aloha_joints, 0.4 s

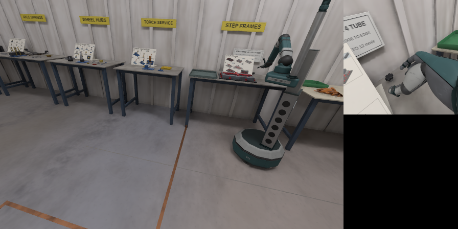R joints 63 48 100 -34 71, 422 -617 986, 80 -32 -50, -37 -93 0, 41, tips 15 8 125, 15 85 126, 6 43 74. Torso joints 675. Base. Camera -211 1831 1313, 61 -63 -48, -70 -71 5
[1.092, 0.838, 1.740, -0.597, 1.234, 0.43, 0.015, 0.008, 0.125, 0.015, 0.085, 0.126, 0.006, 0.043, 0.074, 0.675, 0.000, 0.000, 0.000]

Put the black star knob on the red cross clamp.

[1.091, 0.867, 1.693, -0.579, 1.235, 0.44, 0.015, 0.007, 0.125, 0.015, 0.087, 0.126, 0.006, 0.043, 0.074, 0.675, 0.000, 0.000, 0.001]
